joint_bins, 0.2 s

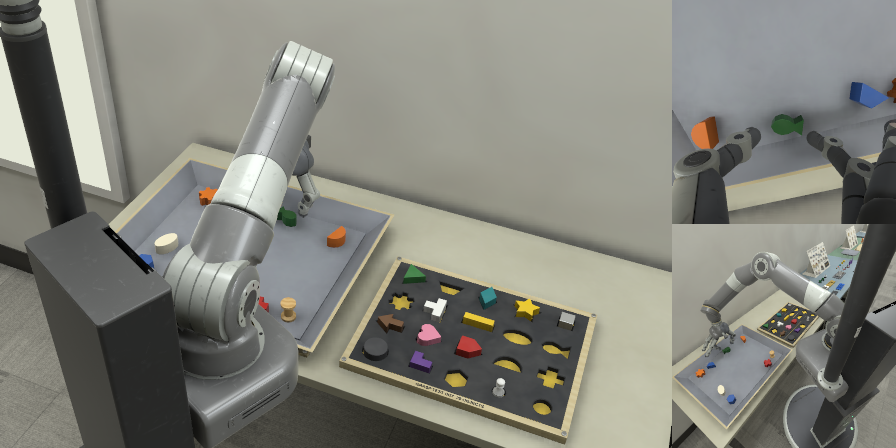R joints -27 61 24 75 -41 58 -58, 555 447 880, -1 2 -100, -15 99 3, 62, tips 0 -44 176, 30 125 157, 0 42 178, -30 124 157. Torso joints 839. Base. Camera -369 -734 2042, 52 57 -64, 75 -66 2

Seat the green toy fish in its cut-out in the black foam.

126 130 127 125 128 128 130 104 128 128 128 128 128 128 128 128 128 128 128 128 128 128 128 128
